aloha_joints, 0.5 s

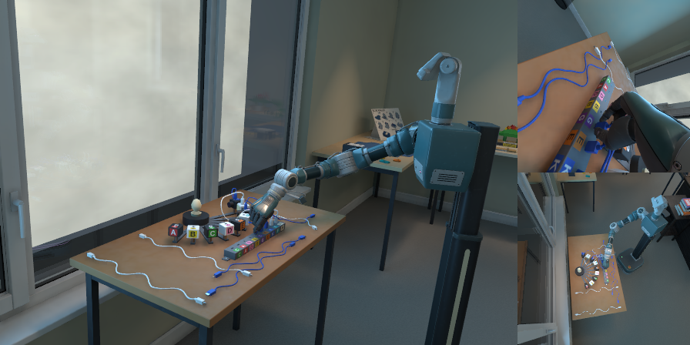R joints 59 16 -70 66 57 -43 -29, 673 55 51, 33 -10 -94, 37 93 3, 2, tips 18 35 124, 16 60 125, 7 45 63, -10 43 56, -22 42 51. Torso joints 733. Base. Camera 514 1655 714, 10 -96 -26, -99 -12 7
[1.024, 0.282, -1.225, 1.154, 0.998, -0.759, -0.497, 0.02, 0.018, 0.035, 0.124, 0.016, 0.060, 0.125, 0.007, 0.045, 0.063, -0.010, 0.043, 0.056, -0.022, 0.042, 0.051, 0.733, 0.000, 0.000, 0.000]

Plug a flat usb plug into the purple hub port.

[1.018, 0.271, -1.231, 1.125, 0.999, -0.752, -0.511, 0.00, 0.020, 0.068, 0.108, 0.022, 0.028, 0.108, 0.007, 0.045, 0.063, -0.010, 0.043, 0.055, -0.021, 0.041, 0.051, 0.733, 0.000, 0.000, 0.000]
